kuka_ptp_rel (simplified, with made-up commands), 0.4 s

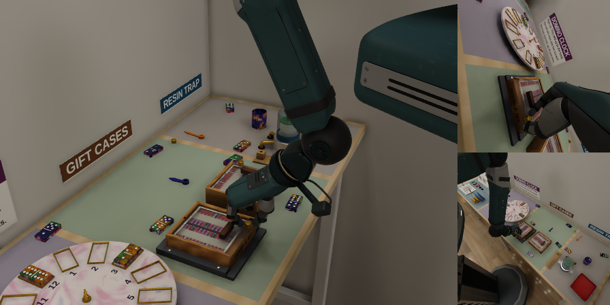R joints -31 80 127 -69 -31, 351 172 49, 29 -19 -94, 56 83 0, 6, tips 15 31 124, 16 61 125, 7 44 63. Torso joints 928. Base. Camera -210 597 599, 72 -49 -50, -57 -82 0

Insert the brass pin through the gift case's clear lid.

PTP_REL {A1 0.10, A2 -1.54, A3 1.48, A4 0.05, A5 -0.08}
GRIP(9.9)
SET_thumb({thumb_x 0.0, thumb_y 0.0, thumb_z 0.9})
SET_index({index_x 0.0, index_y 2.0, index_z 0.5})
SET_middle({middle_x -0.2, middle_y 0.6, middle_z 4.5})
